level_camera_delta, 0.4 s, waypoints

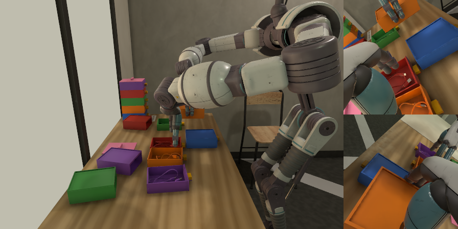R 90 366 1225, 2 100 0, -2 0 -100, 119, tips 22 -17 149, 30 131 153, 5 120 154. L 3 394 920, 0 100 0, 0 0 -100, 119, tips 22 20 148, 30 -136 150, 6 -136 151. Base. Camera 509, -1 31 95, 100 3 0

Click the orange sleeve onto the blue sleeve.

R529514383498500504488t499512503i500489503m500495500 L500501499500500500500t500500500i500500500m500500500 B500500500
